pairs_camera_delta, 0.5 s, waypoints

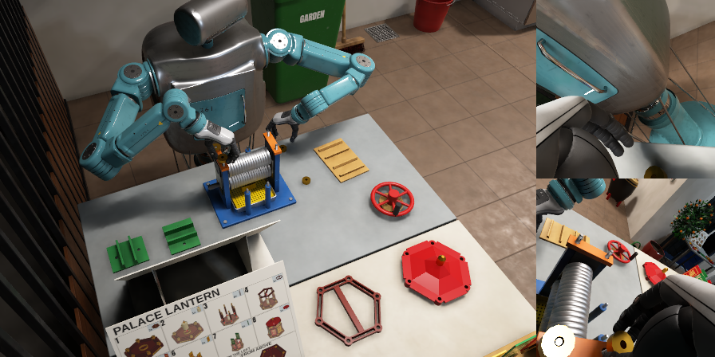R -131 -63 1359, 1 65 76, 99 9 -8, 21, tips 16 28 124, 21 64 125, 3 65 125. L 55 -149 1665, 1 64 77, 93 28 -24, 47, tips 15 -16 124, 21 -77 125, 4 -78 125. Base. Camera 1246, 0 -65 -76

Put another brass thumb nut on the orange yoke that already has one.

R: position x=+0 y=+4 z=+5 rotation rx=+0.6 ry=+0.2 rz=+0.1 grip=-15 thumb thumb_x=+0 thumb_y=+14 thumb_z=-3 index index_x=-1 index_y=-9 index_z=-2 middle middle_x=+1 middle_y=-6 middle_z=-3 | L: position x=+0 y=+0 z=+0 rotation rx=+0.8 ry=-0.2 rz=+0.0 grip=+1 thumb thumb_x=+0 thumb_y=+0 thumb_z=+0 index index_x=+0 index_y=+1 index_z=+0 middle middle_x=+0 middle_y=+0 middle_z=+0 | base forward=+0 left=+1 turn_left=+0.0
